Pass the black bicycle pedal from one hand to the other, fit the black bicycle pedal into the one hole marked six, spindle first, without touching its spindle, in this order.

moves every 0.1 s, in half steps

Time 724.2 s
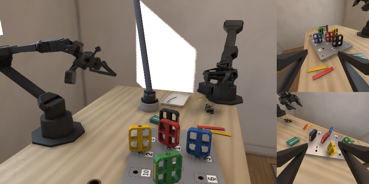C519 R477550443585549479494470405066 L580568479448524418420520557066

R502492501499500497500 L499488497497500501500
L488476488494504504500
L472458469490508506500
L451434448484516510500
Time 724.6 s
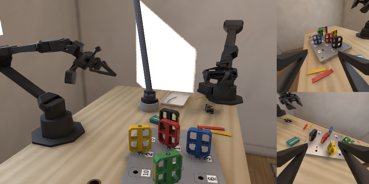C519 R477550444584549479494470405066 L578566478446522419421519558066

R501492498 L432418433479524512500
L419412429476532513500
L412414430476538513500
L410424433480542510500
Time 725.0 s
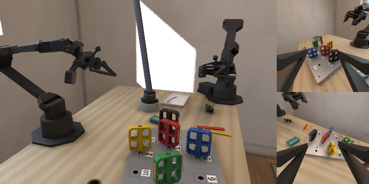C519 R477550443585549479494470405066 L566554468432510428430520569066

L413436437483546508500
L416452443488546503500
L420466449491548500500
L428482455495548496500
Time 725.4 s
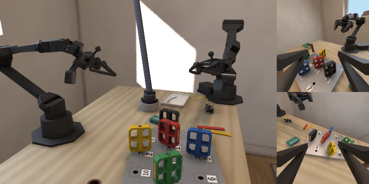C519 R477550443585549479494470405066 L552548459416505446449523583066

L437498459498548490500
L449514463501546487500
L459528465506544483500
L469538468509540480500
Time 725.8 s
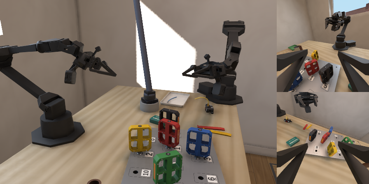C519 R477550443585549479494470405066 L544552454406513469472522593066

L479548470511538476500
L489556471513534473500
L498564471514530469500
L508570468515526467500
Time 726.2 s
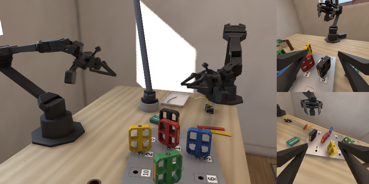C519 R477550443585549479494470405066 L542562450405529488493516599066

L517574468516524466500
L519578469517520464500
L516582470517516464500
L507572475512512470500
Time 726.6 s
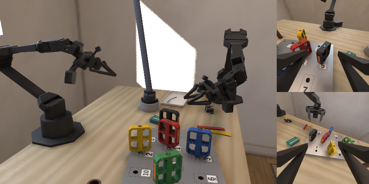C519 R477550443585549479494470405066 L544577446412548503505504600066

L496558480506508478500
L488536488501504487500
L485516495
L486500496
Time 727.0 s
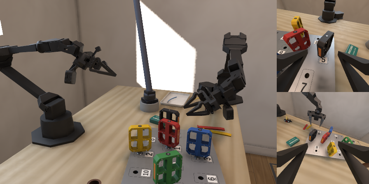C519 R477550443585549479494470405066 L543585445416554506508501600066

hold
hold
hold
L478492499496500503500
L460498501496502505500
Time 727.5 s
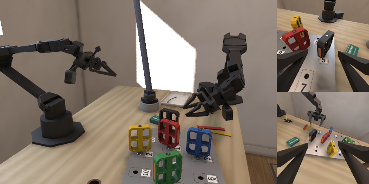C519 R477550443585549479494470405066 L543585444417555506508501600066

L445506505
L438510504496504505500
L439512502
L443514500498500504500
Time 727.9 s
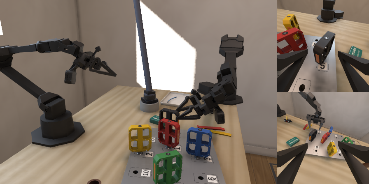C519 R477550443585549479494470405066 L535589446416554508510501600066

L450510498
L454504498
L468486503494500504500
L480474506491500505494
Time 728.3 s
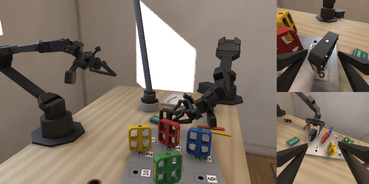C519 R477550443585549479494470405066 L529593446416554508510500600066

L496484503
L509502500496500503484
L514512498499498502500
L518518495502498501460
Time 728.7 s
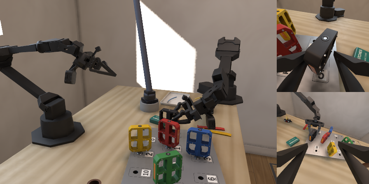C519 R477550443585549479494470405066 L529595447416554508510501599047

L513516495502498501460
L508510497501498503462
hold
hold
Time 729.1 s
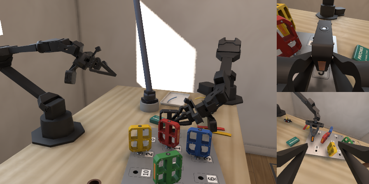C519 R477550443585549479494470405066 L530598447416553508510500600024

hold
hold
hold
R519476498504498506500 L503450495494500504500
R538458494507496514497 L502404492488500506500
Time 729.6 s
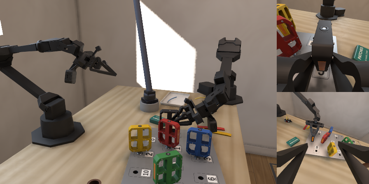C519 R478549443584550480495471405066 L531598447415553508509500600024

R566442491512494526500 L502368492486498507500
R586434487514492531500 L500334491483496508500
R598432484517490535500 L501316489484486506500
R606436481516486536496 L502320486485476504500
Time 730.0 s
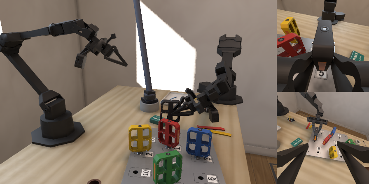C519 R490540442575565488504478403059 L531586446416554505505500600024

R609446480516484536500 L505330485486466502500
R613458480516482536500 L507338486483460503500
R612474482517482535500 L511348492484460506500
R609488485518480533497 L513356495485462508500
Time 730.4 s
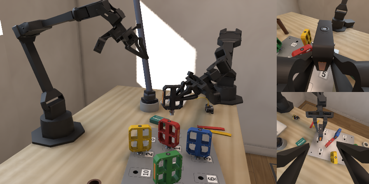C519 R507534439561580501517489402056 L533571443418555486485502599024

R603508489517480530500 L512372499485468508500
R595526492514482527500 L511388501485476508500
R576538498509486518500 L506408505
R556540502506492512500 L506422507488492506500
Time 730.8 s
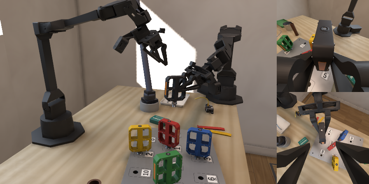C519 R521539437548587512526499403056 L534563442419554475473504596024

R534528507 L503432508
R519514507
hold
hold
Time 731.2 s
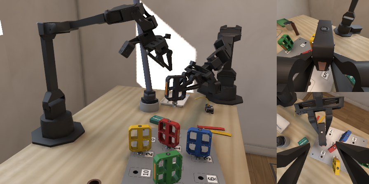C519 R523543438546588513527500404056 L534563442420554475472503596024

hold
hold
R517514506497500501500
R530534507494500504495
R537550511
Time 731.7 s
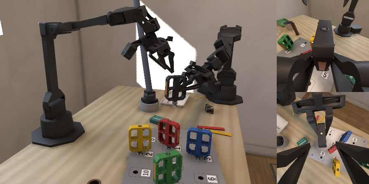C519 R526546439544589512527499404051 L534563442420554475472503596024

R537554511495498502491
R532552511
R529546509
R521532508
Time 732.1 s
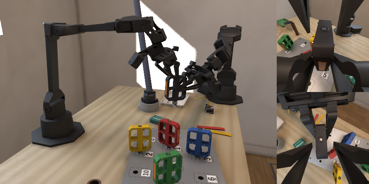C519 R531554440543589511528498404046 L534563442420554475472503596024

hold
hold
R502500501499500497460
R502498501499500497460
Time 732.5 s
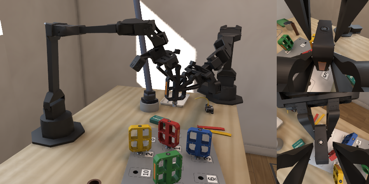C519 R532556440543589511528498404038 L534563442420554475472504596024

R502496501499500497460
R502494501499500497466
hold
hold
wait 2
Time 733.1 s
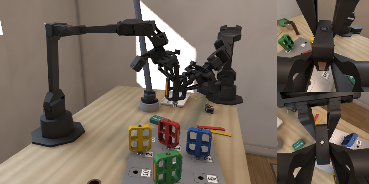C519 R532556441544589511528498404020 L535563441420554474472503596024

L499434511488500507513
hold
hold
L500442509490500506500
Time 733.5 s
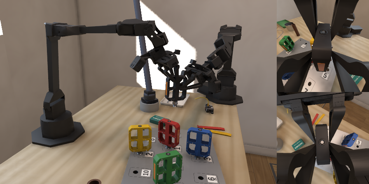C519 R532556441543589511528498404020 L534562442420554474472504596037

L512442512493500506530
L534436518
R506486487 L561428526
R515476463500502496500 L588422535493500506500
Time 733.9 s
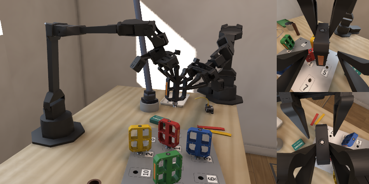C519 R532557440543590511528498404020 L539560443420554475472503596066

R526468431501502494500 L593424537
R531466397 L584432537
R533472374501504494500 L563442530
R530478362 L538448522
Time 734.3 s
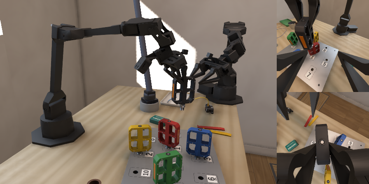C519 R536554425544589511527498404020 L551557447419553475472503596066

R527486358500506496500
R523496358499504497500
R521512362498504499500
R518534369498504499500 L504456511
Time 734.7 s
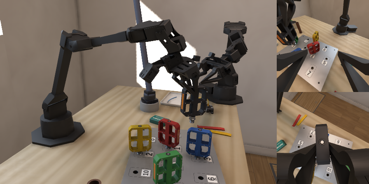C519 R540556404544589509525498403020 L552556448419553475472502596066

R517558384499506497500
R520582401502506496500
R521592422502504492500
R520588439502504490500
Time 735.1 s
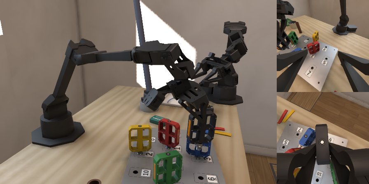C519 R542571389544589509523499403020 L552556448419553475472502596066

R514574456
R508560468502504492500
R505538480
R504518486
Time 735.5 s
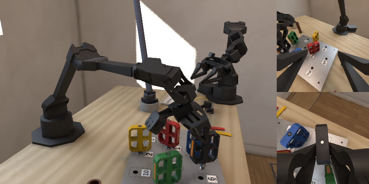C519 R543582384546588510521500402020 L552556448419553475472502596066

R503504493
hold
hold
hold
hold
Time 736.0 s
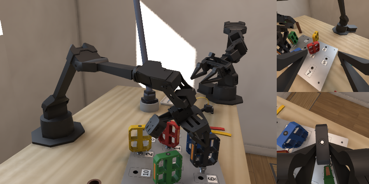C519 R544584383546588510521500402020 L552556448419553475472502596066

R499494497
R496504494
R496506494
R496500494
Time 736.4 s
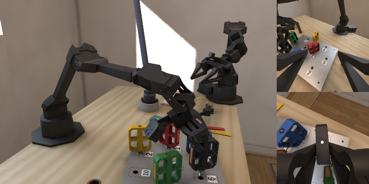C519 R543587383546588510521500402020 L552556448419553475472502596066

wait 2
R502482496
R504480497
hold
R504482497497500496500
R503488495495500496500
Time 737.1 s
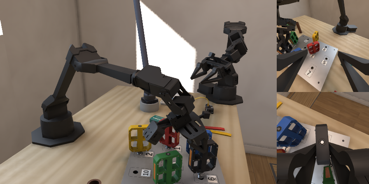C519 R543588383546588510521501402020 L552556448419553475472502596066

R502494496
R502502496
R502504496 L503456508
R502502496
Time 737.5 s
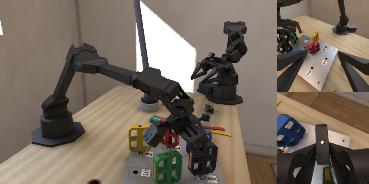C519 R543590383546588510521500402020 L552556448419553475472502596066

hold
hold
R502490496
hold
R504470497496500494500
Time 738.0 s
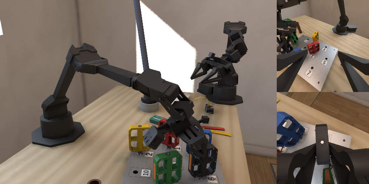C519 R543592383546588509521499402020 L552556448419553475472502596066

hold
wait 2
R504468497496500494514
hold
hold
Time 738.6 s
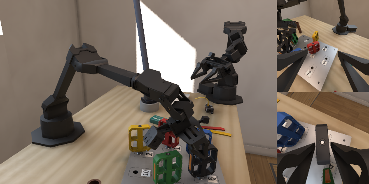C519 R543592383546588509521499402034 L552556448419553475472502596066

hold
R503466499496500494520
R490442498
R473408496494500490512
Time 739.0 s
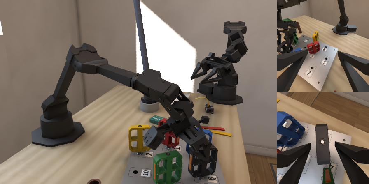C519 R542592383546588510521500402054 L552556448419553475472502596066

R457382493
R449360491492500489508
R451350490492502489500
R454348489492502489503
